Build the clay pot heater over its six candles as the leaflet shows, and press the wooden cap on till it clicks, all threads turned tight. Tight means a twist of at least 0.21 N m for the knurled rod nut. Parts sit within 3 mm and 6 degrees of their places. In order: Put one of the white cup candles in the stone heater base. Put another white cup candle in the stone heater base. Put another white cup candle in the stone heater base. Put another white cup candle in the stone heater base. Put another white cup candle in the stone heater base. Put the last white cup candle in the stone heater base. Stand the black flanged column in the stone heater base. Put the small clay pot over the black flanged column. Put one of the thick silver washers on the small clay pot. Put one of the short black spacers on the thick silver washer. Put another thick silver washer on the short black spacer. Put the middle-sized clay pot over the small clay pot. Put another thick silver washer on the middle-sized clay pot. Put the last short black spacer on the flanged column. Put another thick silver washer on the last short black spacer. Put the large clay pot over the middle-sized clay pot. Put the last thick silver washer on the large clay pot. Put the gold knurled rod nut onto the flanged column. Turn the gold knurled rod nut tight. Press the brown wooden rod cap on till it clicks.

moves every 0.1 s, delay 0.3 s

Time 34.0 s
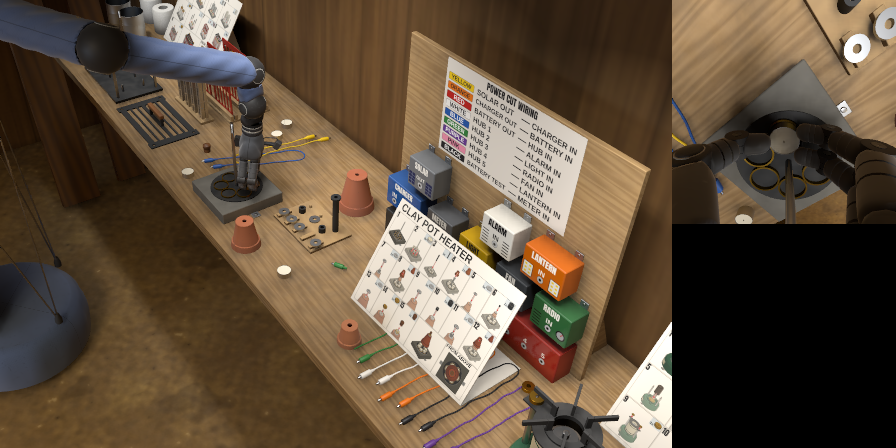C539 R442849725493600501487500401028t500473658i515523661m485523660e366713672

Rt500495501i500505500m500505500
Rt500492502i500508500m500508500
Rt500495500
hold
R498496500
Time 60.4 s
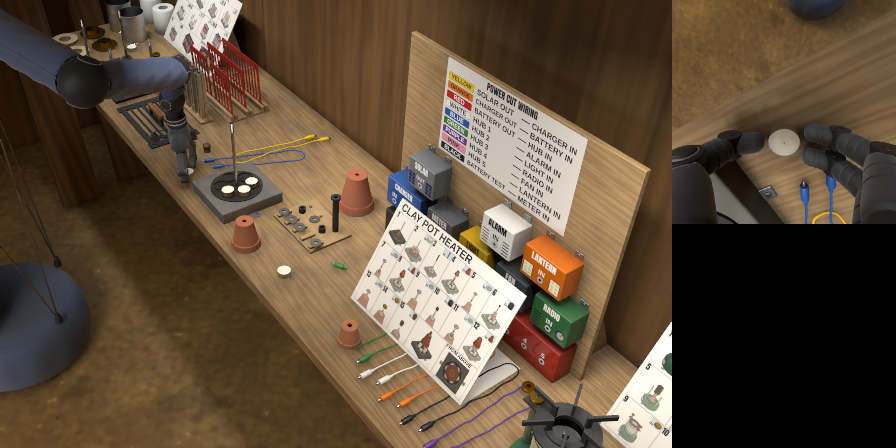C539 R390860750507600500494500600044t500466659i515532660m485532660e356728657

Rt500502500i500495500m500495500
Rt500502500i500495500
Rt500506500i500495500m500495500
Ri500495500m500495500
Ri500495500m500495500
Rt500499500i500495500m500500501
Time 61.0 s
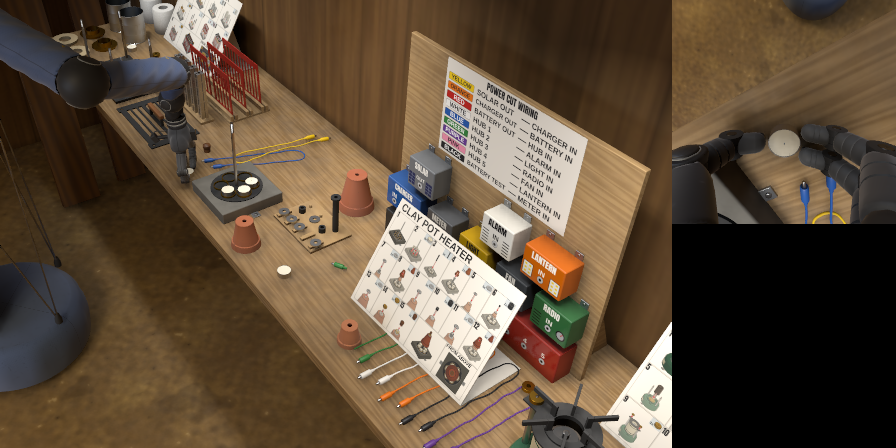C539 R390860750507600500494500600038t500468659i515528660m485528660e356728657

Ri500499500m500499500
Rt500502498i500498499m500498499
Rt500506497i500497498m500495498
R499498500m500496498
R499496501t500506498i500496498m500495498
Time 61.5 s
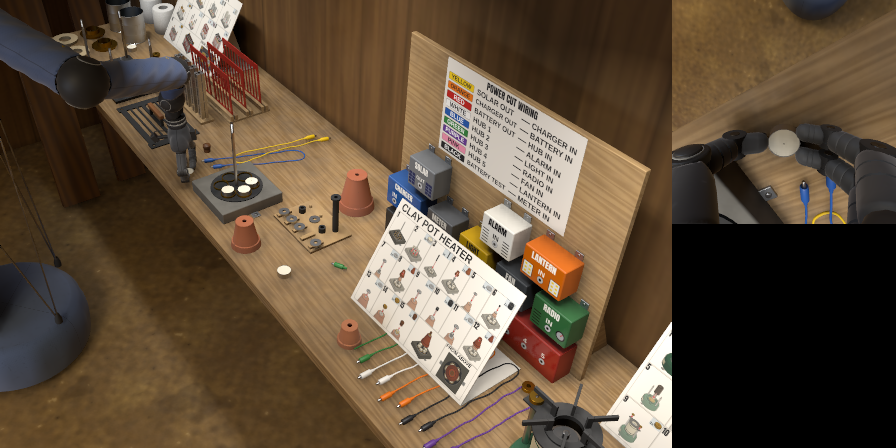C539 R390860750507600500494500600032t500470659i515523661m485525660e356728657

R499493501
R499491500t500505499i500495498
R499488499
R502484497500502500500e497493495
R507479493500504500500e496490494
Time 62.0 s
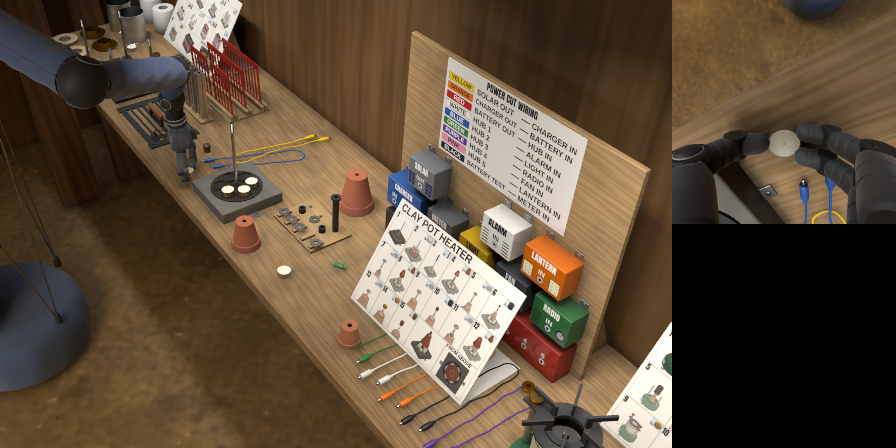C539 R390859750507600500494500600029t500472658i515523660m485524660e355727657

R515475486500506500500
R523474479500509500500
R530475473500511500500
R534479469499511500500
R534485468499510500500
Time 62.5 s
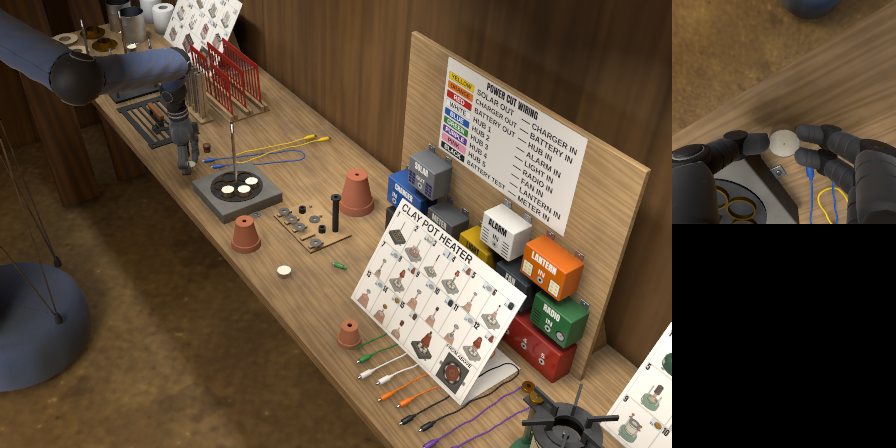C539 R395849745507600500501500600029t500472658i515523660m485524660e352723652

R532490470500508500500t500506498
R527496474500505500500i500494498
R520501479499503500500
R513503486t500507498i500494497m500494498
R507502492
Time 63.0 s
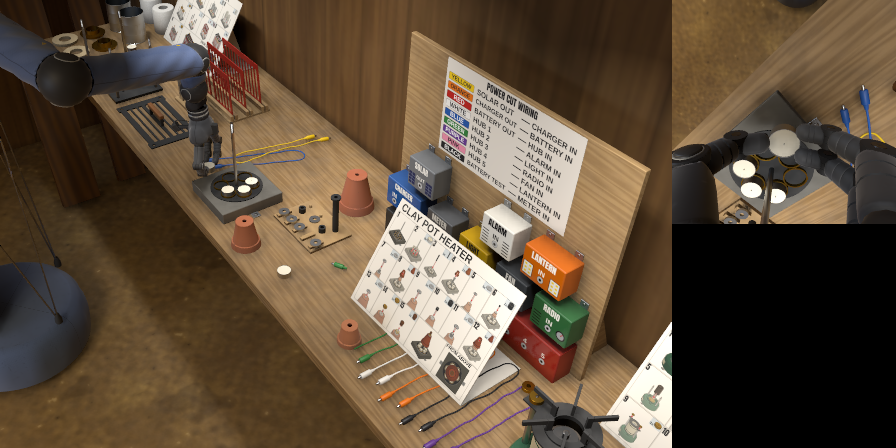C539 R413841729506600499518499598029t500472658i515523660m485524660e348721648

R502500496
hold
R498499500500500499500
hold
hold
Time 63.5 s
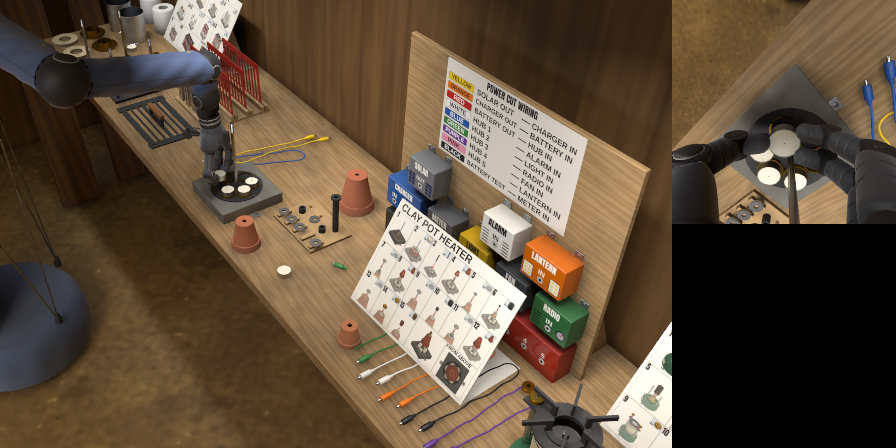C539 R419843723506600498520500598029t500473658i515523660m485524660e348721647

R498501500
R498503500
R498505500
R499505500
R499506500
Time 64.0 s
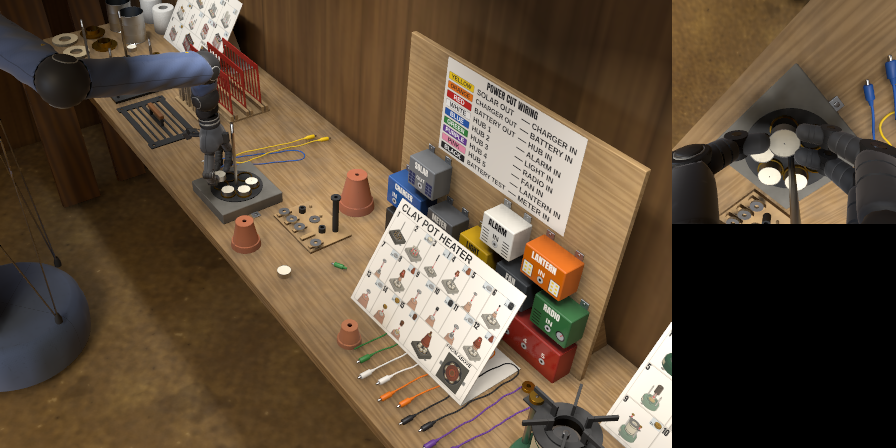C539 R419844723507600498520500598029t500473658i515523660m485524660e348721647

R499506501
R499505501
R499503501
R499502500
R500502500
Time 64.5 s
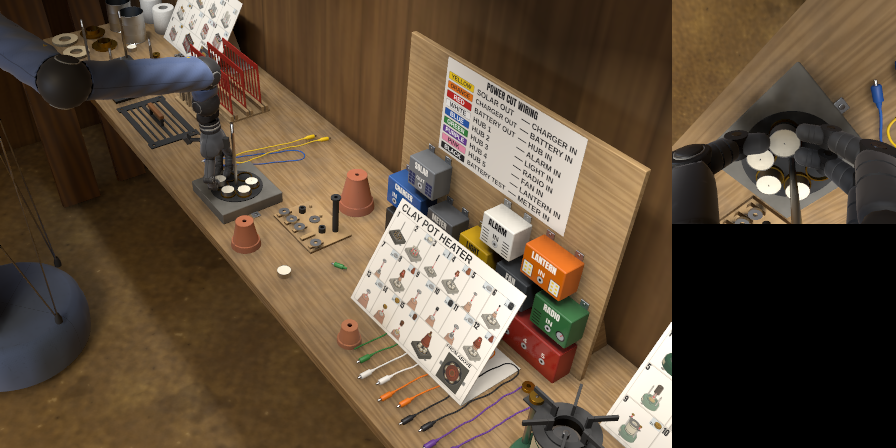C539 R419848723507600498520500598029t500473658i515523660m485524660e349722648

R499502500
R498501501
hold
Ri500493497
hold
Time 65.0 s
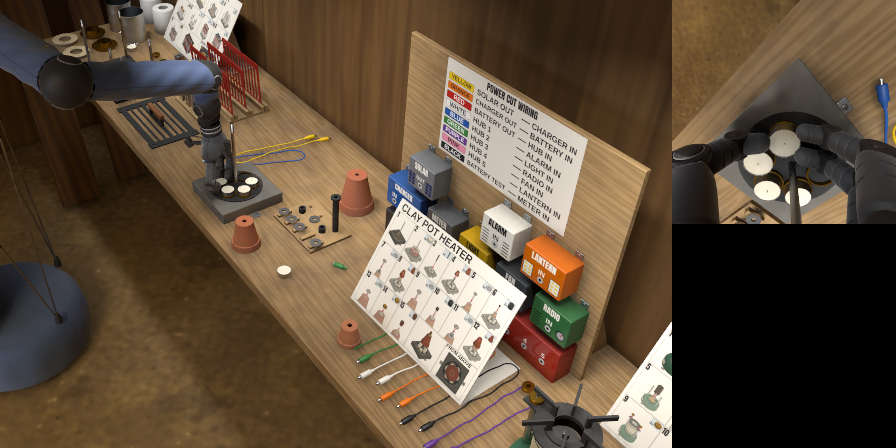C539 R419850723507600498520500598029t500472658i515523660m485524660e349723649

hold
Rt500503499i500496498m500497499
Rt500501500i500499500m500499500
Rt500498500i500502500m500502500
Rt500497500i500503500m500503500
Rt500496500i500505500m500504500
Rt500493501i500508500m500508500
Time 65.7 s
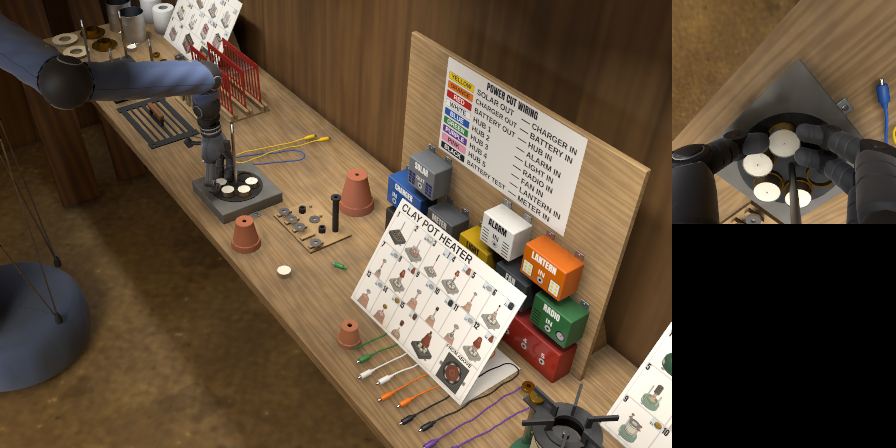C539 R419850723507600499520500598030t500471659i515523660m485524660e349723649

Rt500496500m500506500
Rt500499500
R499496500
R499493500
R498488500
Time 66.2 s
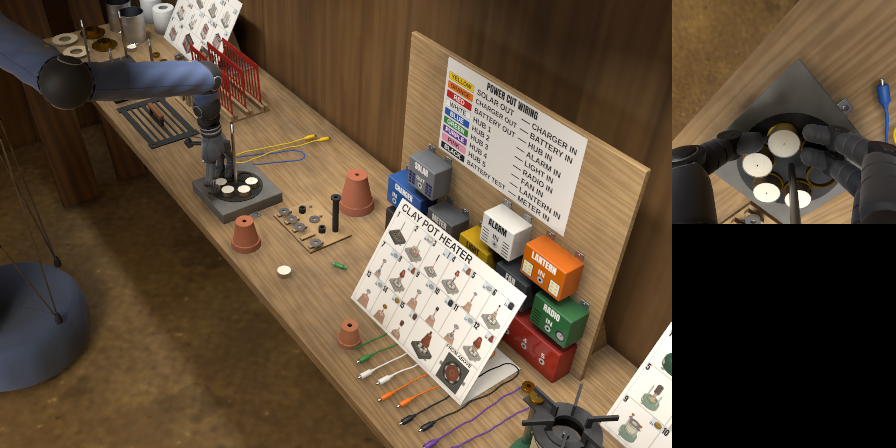C539 R419850723507600498520500598044t500465659i515532660m485532660e349723649

R498483500
R495483508500499500500e502494501
R490486521500497500500
R485487534500495500500
R480487544499493500500
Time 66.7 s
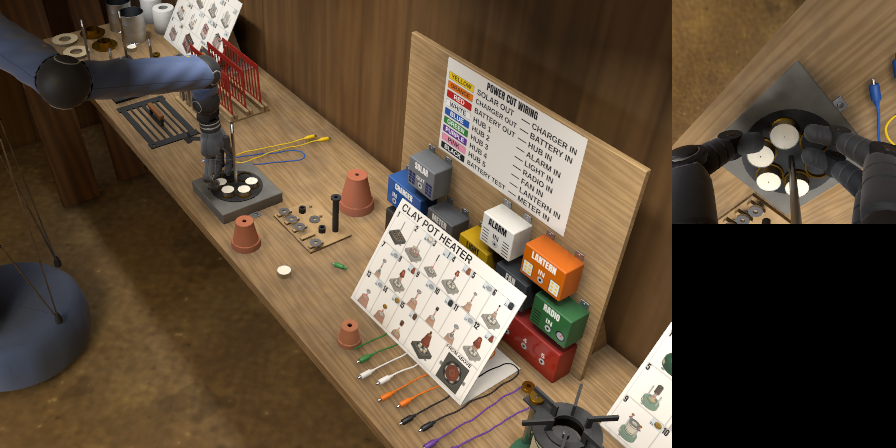C539 R419845724507600499520500598044t500466659i515532660m485532660e348721648

R477485549499491500500
R475484550500491500500
R475484549500491501500
R474485549500490501500e519497525
R475485550500490500500
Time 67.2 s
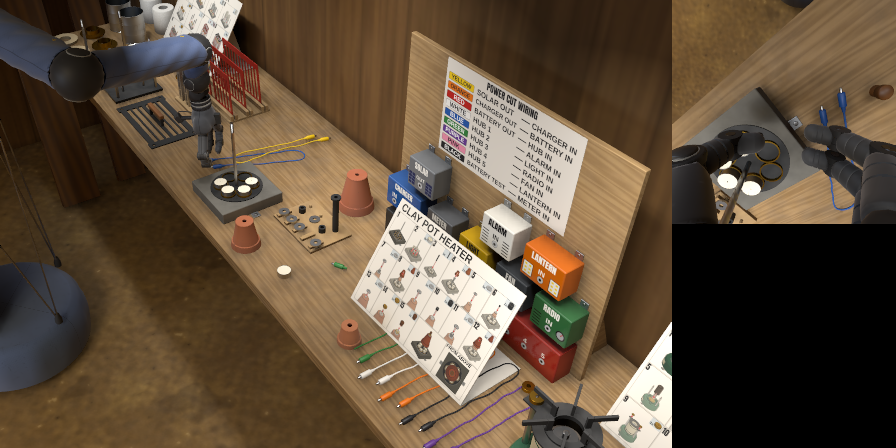C539 R409838747508600499506500600044t500466659i515532660m485532660e356721656

R474485549500490500500
R472485549500490501500
R472485548500489501500
R473485548500489501500e519496535
R472485548500489501500e520483539
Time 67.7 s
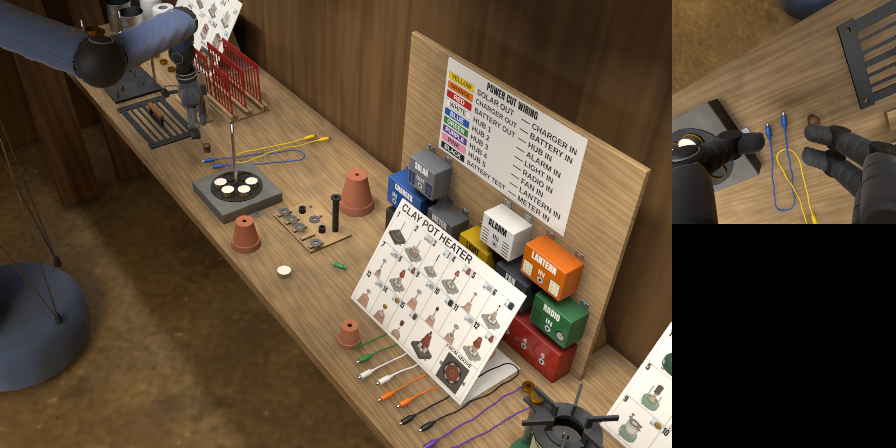C539 R395831773508600500488501599044t500466659i515532660m485532660e366720672

R471485548500488500500
R471485548500488500500
R471485547500488501500
R471485547500488501500
R471486547501488500500
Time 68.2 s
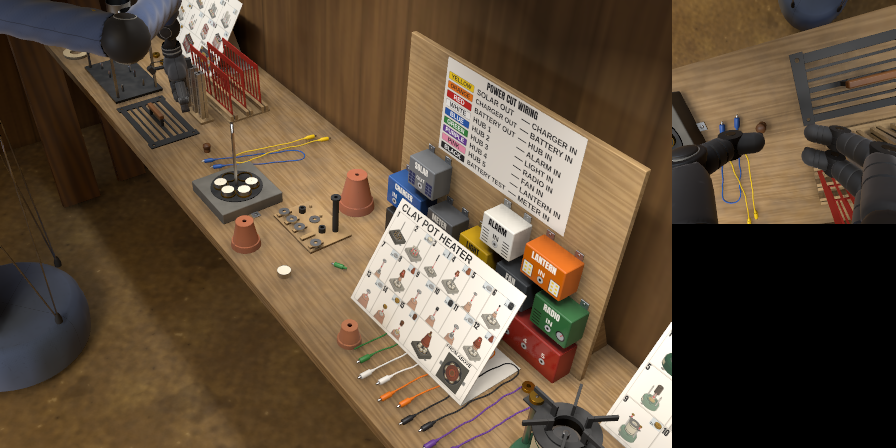C539 R381823799507600502467501594044t500466659i515532660m485532660e377715694

R470486547500488500500e510441556
R470486547500487500500e505415565
R468485552500485500500e502429568
R463485556500484500500e500456568
R466479555500485500500e499475559
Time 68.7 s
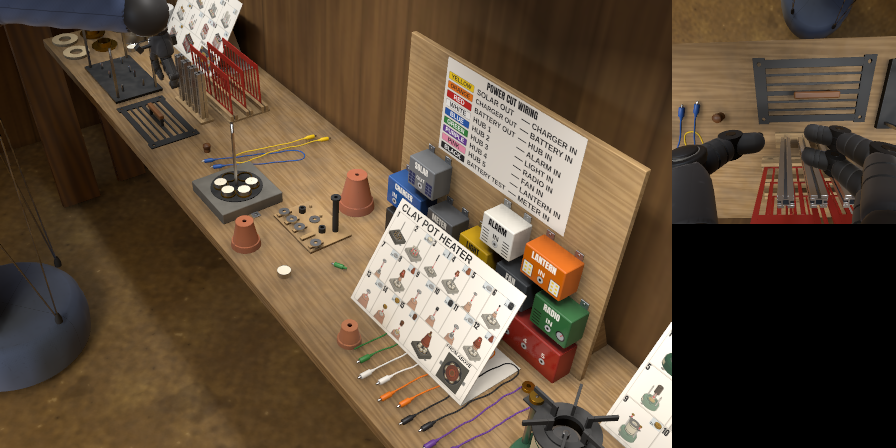C539 R368817823506600504448500586044t500466659i515532660m485532660e383702720

R475490537500489501500e500495536
R488495516
R497498502
hold
hold
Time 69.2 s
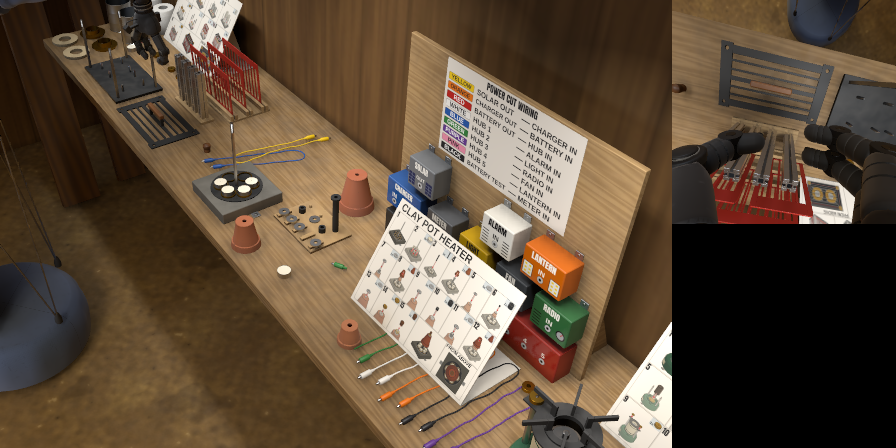C539 R354812845505600504431501572044t500466659i515532660m485532660e383688747

hold
hold
R498499502
hold
hold
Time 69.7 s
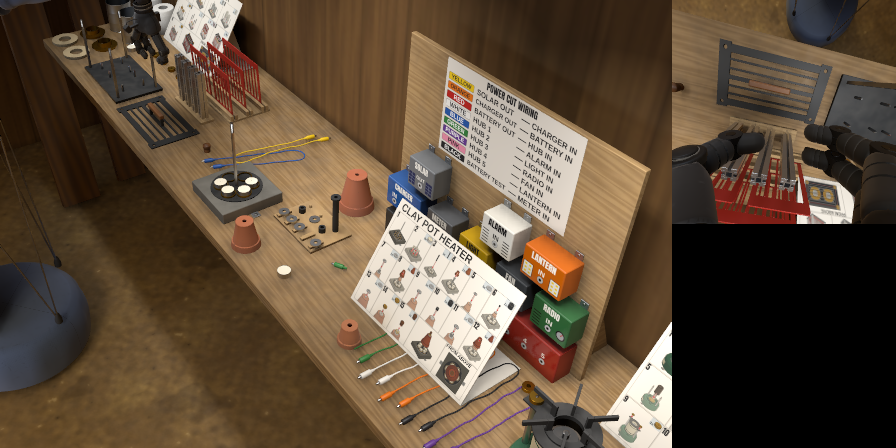C539 R354812845505600505431500572044t500466659i515532660m485532660e383689747

R486494520500494500500
R473490540500488500500e496494543
R467488551500485500500e493491553
R467489550500485500500e491493550
R469489547500486500500e490495547
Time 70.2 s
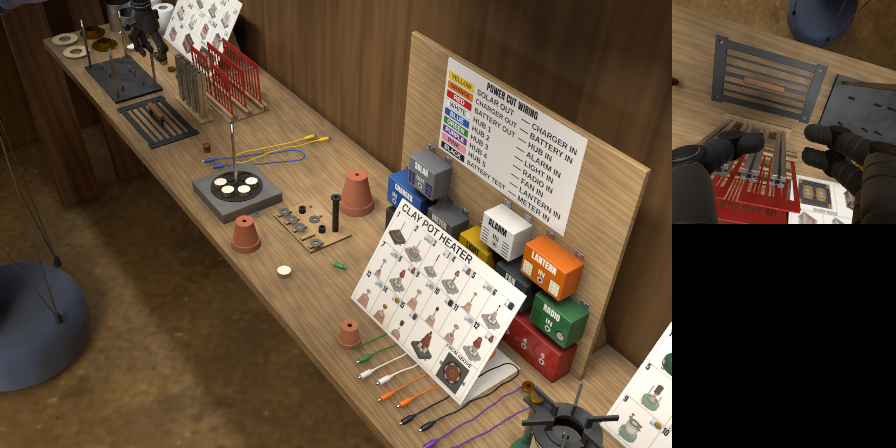C539 R349810853504600505425500566044t500466659i515532660m485532660e382687756

R469490546500486500500e488496548
R470490547501485500500e486496547
R469492547501484500500e484497547
R469492548501484500500e482498547
R469493549501485500500e481498545
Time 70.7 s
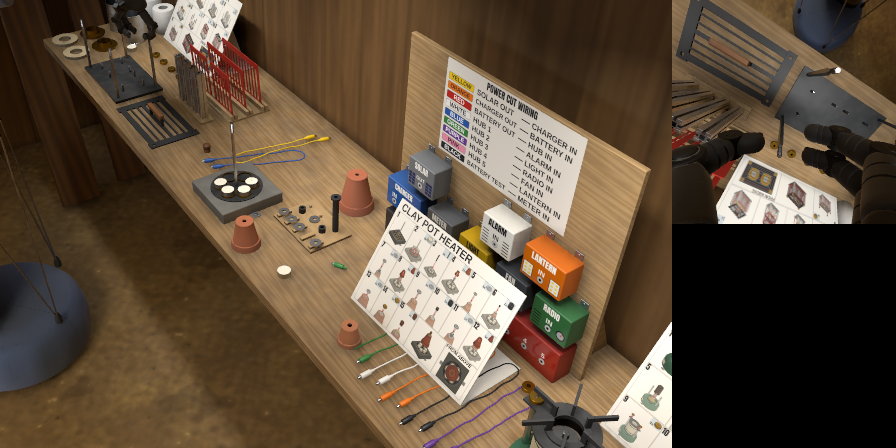C539 R333805879503600505410500543044t500466659i515532660m485532660e375683784

R469495549501484500500e479499545
R471496548500484500500
R471497548500483500500
R471499549501482500500
R472502550501482500500e471502543
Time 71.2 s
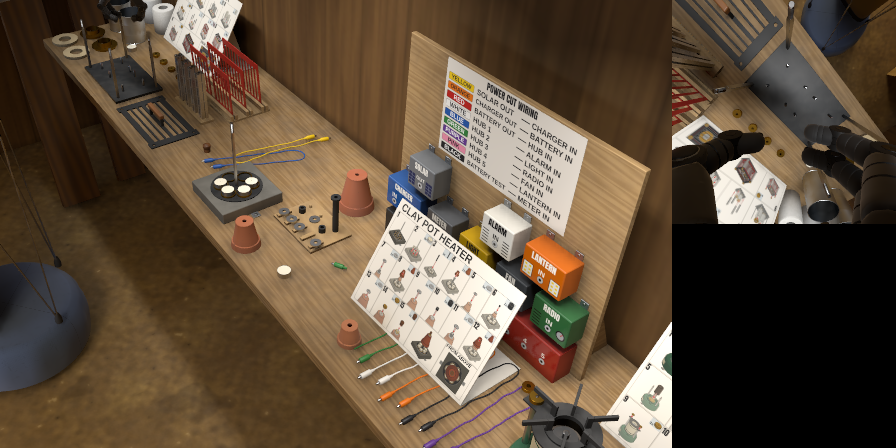C539 R317802905501600506401500514044t500466659i515532660m485532660e363681810

R474504550501482500500e468502543
R475507550501481500500
R478511548501481499500
R482517547501481499500
R486522545501481500500
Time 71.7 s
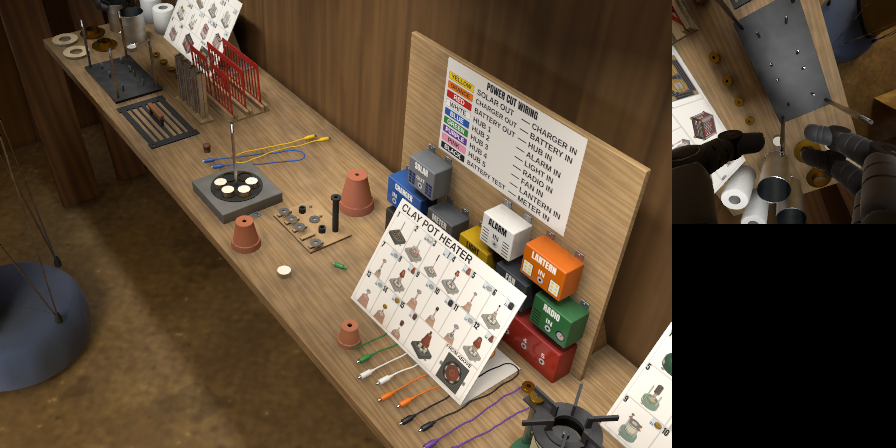C539 R303804932498600506402499480044t500466659i515532660m485532660e347682834

R493530542501481500500e468520533
R500536539502482500500
R509541531502484499500
R514546523502486499500
R511548512502492499500e493547511
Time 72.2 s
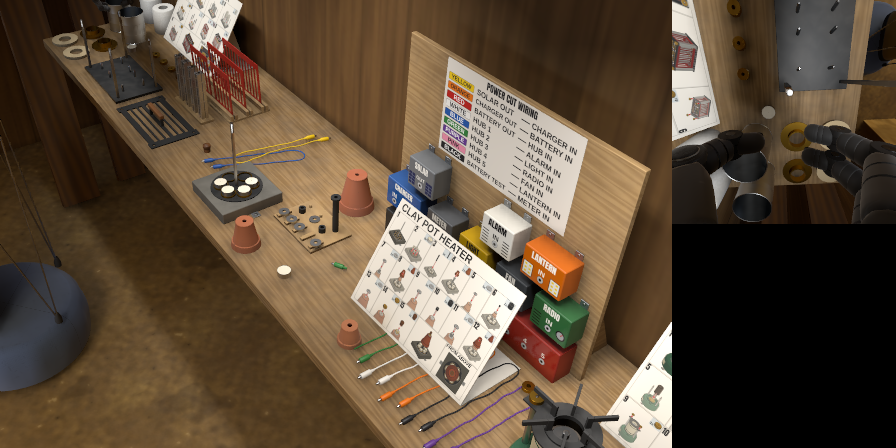C539 R298818956496600504415499447044t500466659i515532660m485532660e328691854

R505549503e500549505
R502543498501500500500
R500533497e499533502
R499521498e500527500
R499514498e500521500
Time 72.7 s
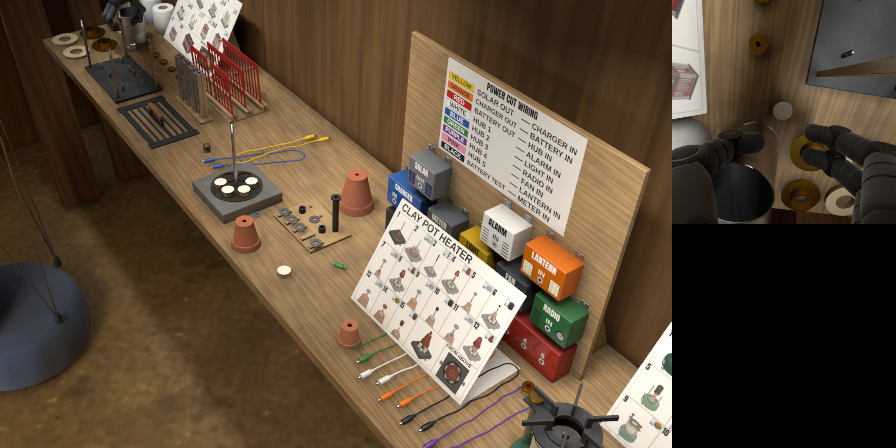C539 R302843963495600504423499436044t500466659i515532660m485532660e323711860

R500506498e500513501
hold
hold
hold
hold
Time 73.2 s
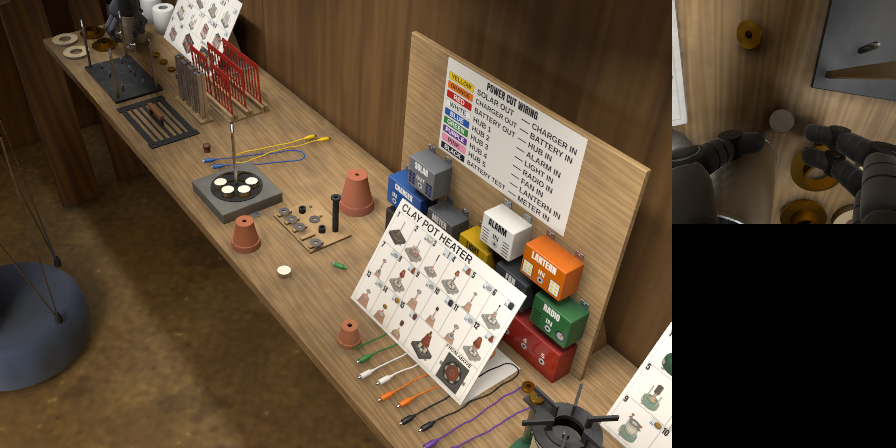C539 R302850963495600505423499436044t500466659i515532660m485532660e323719860

hold
R500499498
R501499497
R500499497
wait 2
R504508498
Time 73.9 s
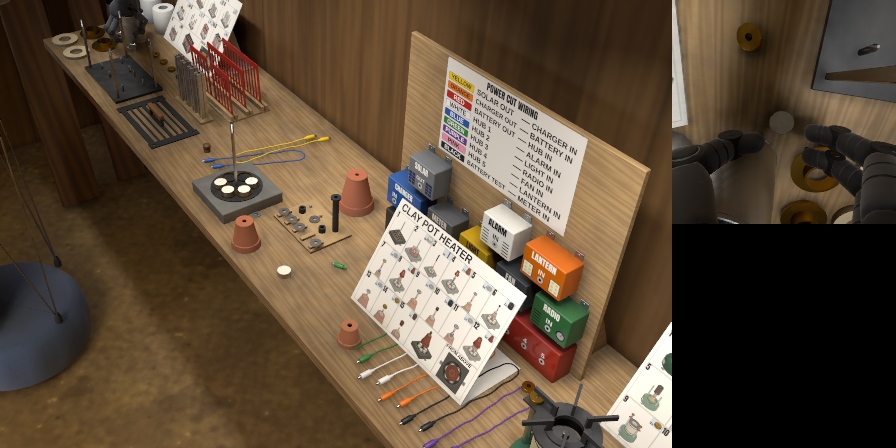C539 R302851962495600505423500436044t500466659i515532660m485532660e324719859

R508516497
R506518498
R502515499
R499512499
R499507499
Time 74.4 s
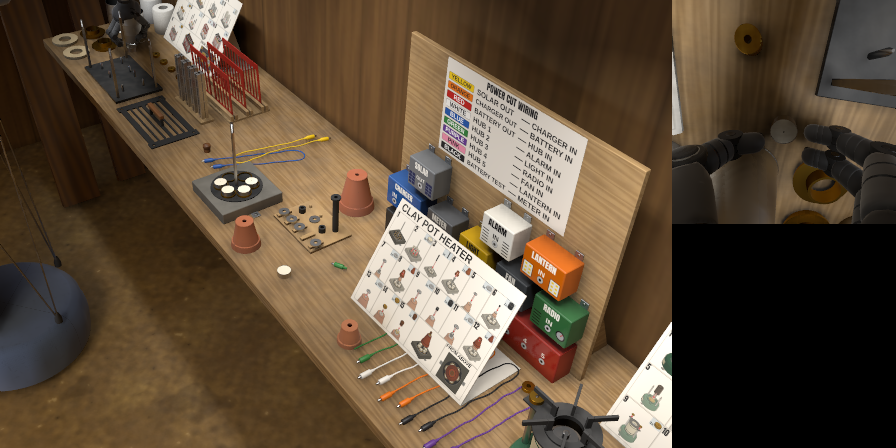C539 R305856961495600505423499436044t500466659i515532660m485532660e324723859

R499503499
R499500499
hold
hold
Rt500501500i500495500m500496500
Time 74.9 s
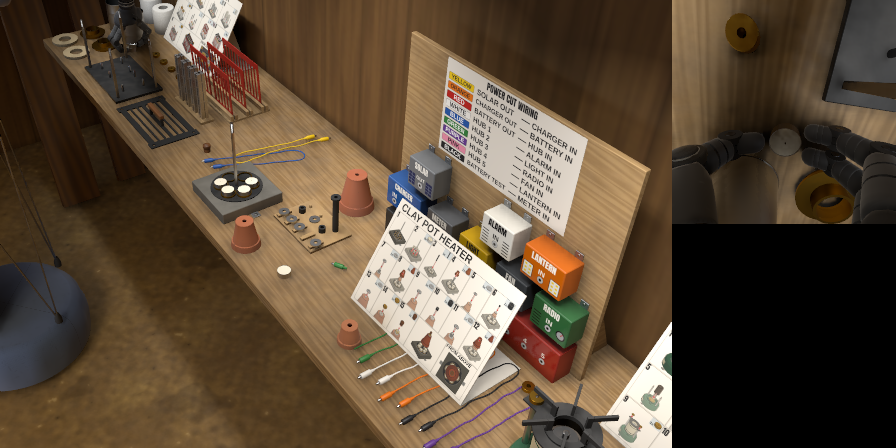C539 R305860961495600505423499436044t500466659i515532660m485532660e323726860

Rt500502500m500495500
Rt500506500i500495500m500495500
Rt500506500i500495500m500495500
Ri500495500m500495500
Rt500503500i500495500m500495500
Rt500498500i500500499m500495500
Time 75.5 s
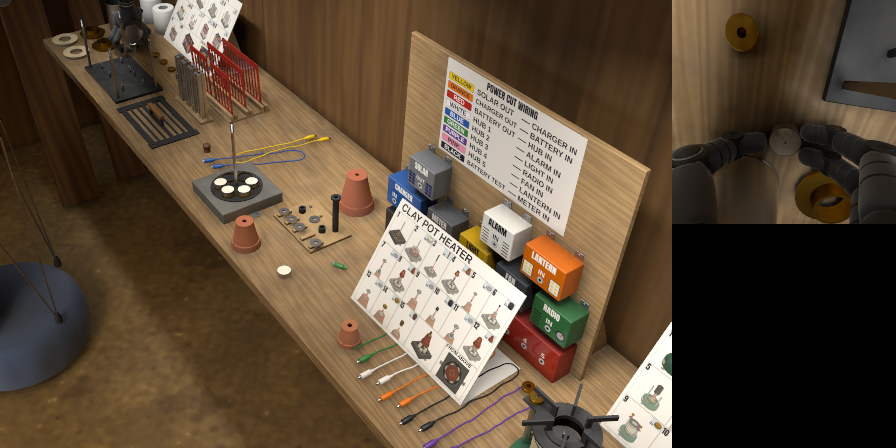C539 R305860961495600505423500436034t500471659i515527660m485527660e323726859

Rt500501498i500498499m500499499
Rt500504497i500496498m500497498
hold
hold
R499496499t500505499i500495499m500496499
R499494499
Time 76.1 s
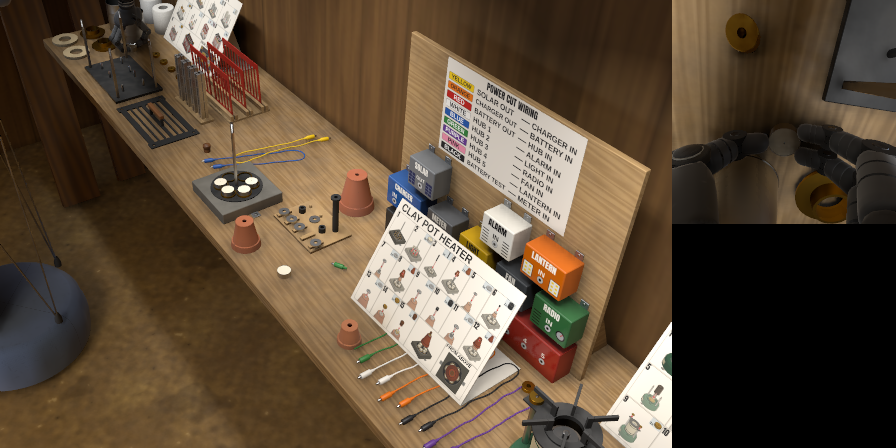C539 R305860961495600505423500436030t500472658i515524660m485524660e323726859

R499491499i500495498
R500489499t500506498i500494497m500495498
R500485499500503499500
R500481498500507500500
R501473496500511500500
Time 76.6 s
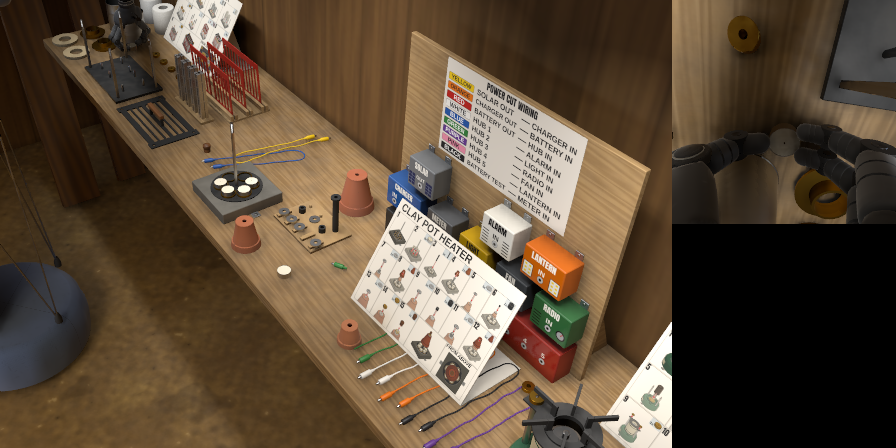C539 R304858961495600505423500436029t500472658i515524660m485523660e324724859

R502466496500514500500
R503461495500516500500t500507498i500493497
R505461495500517500500m500494498
R506460495499517500500
R507461494499517500500t500507497e507480494
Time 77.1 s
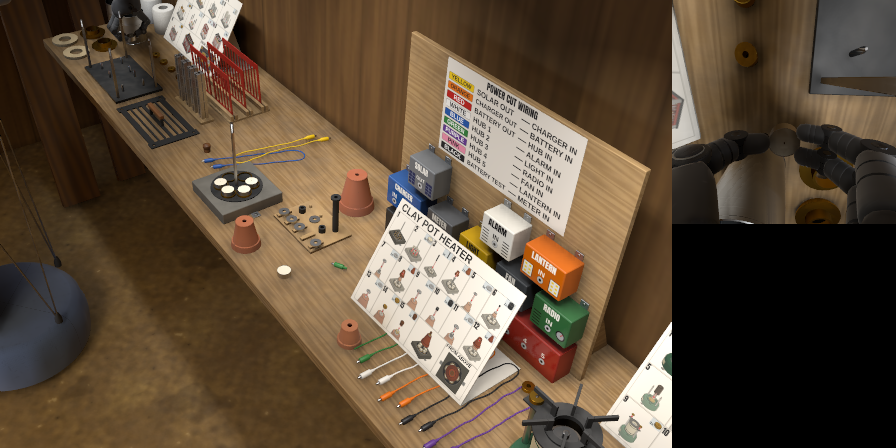C539 R306844960497600507413501451029t500472658i515524660m485523660e330717855

R506462493499517501500
R507462492500517500500
R509463491500517500500e508479491
R509463490499517500500e505470491
R511462487499517500500e507471489
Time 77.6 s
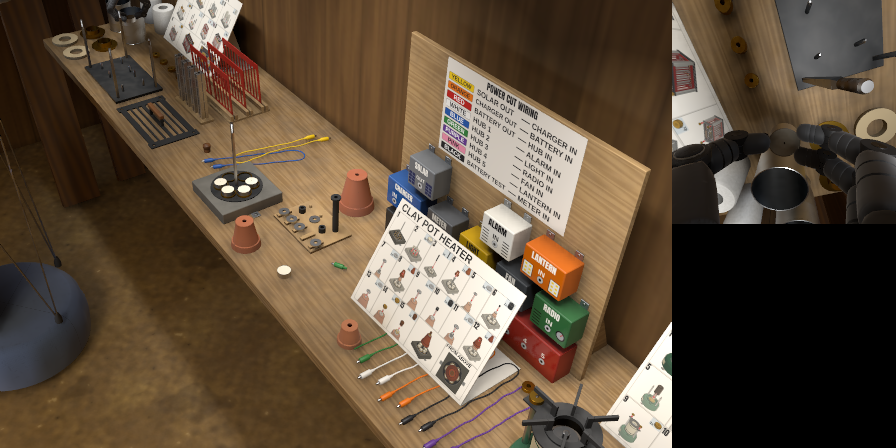C539 R309824957499600507402500482028t500473658i515524660m485523660e336706850

R510462484499516500500e508471487
R511464480499512501500e509468484
R511466477500507501500e512469480
R509473475500503500500e511472480
R506483476499501500500e507476484
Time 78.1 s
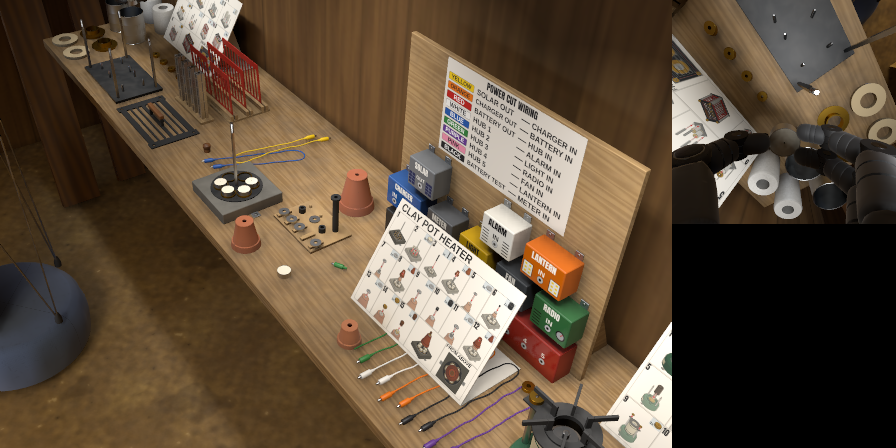C539 R315804951501600507401501512028t500473658i515524660m485523660e341688842

R503492482e505485489
R500497489
R499500495
R499499499
hold
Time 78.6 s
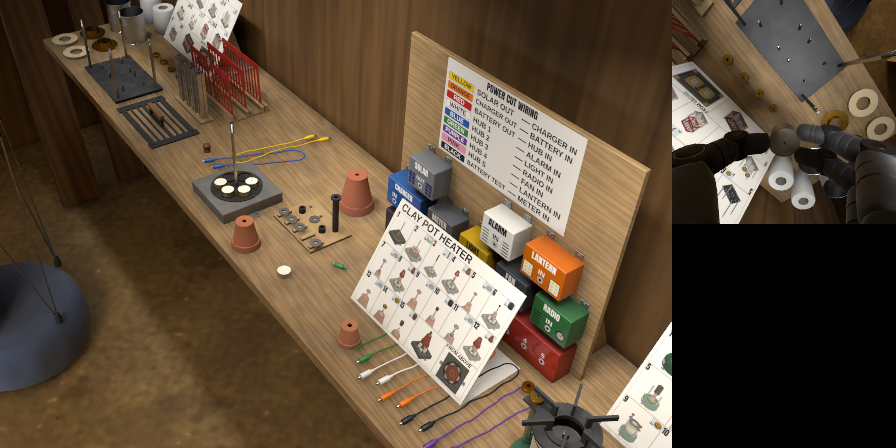C539 R319794939501600507401500517028t500473658i515524660m485523660e346677833

Rt500507498i500492496m500494497
hold
hold
R498499500
R497499501
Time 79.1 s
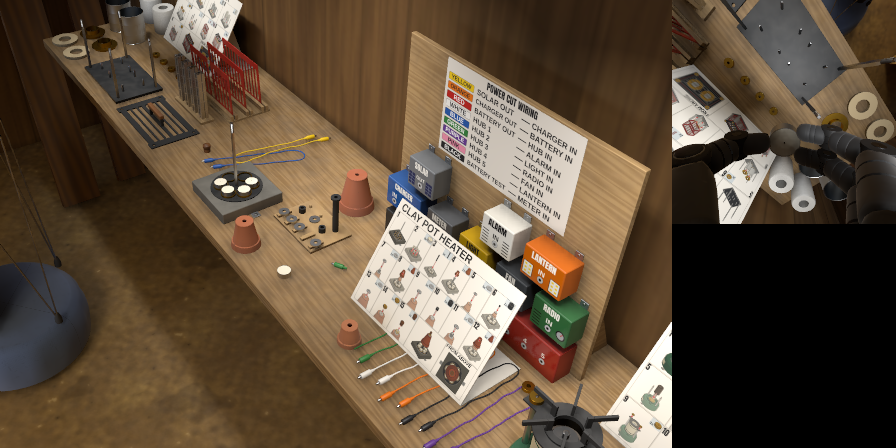C539 R320794938501600507401500517028t500473658i515523660m485523660e347677832

hold
hold
hold
hold
B500497500
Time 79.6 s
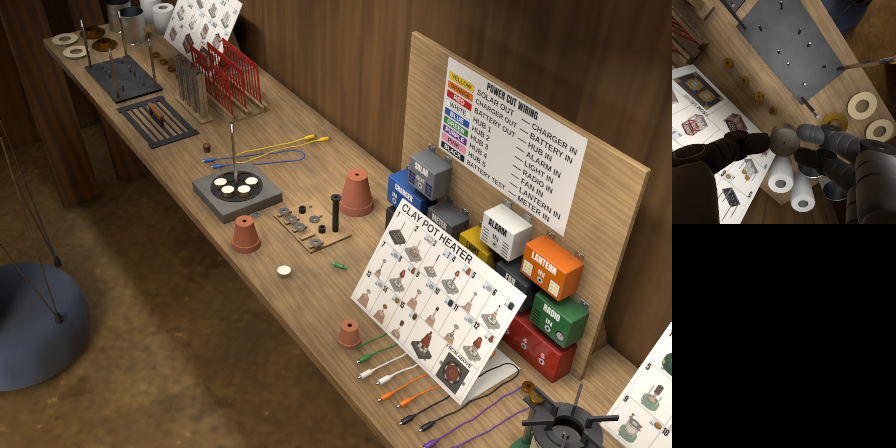C539 R319794939501600507401500517028t500473659i515523660m485523660e346677833

B499492500
B498487500
B498484500
B498479500
B497475500
B497471500
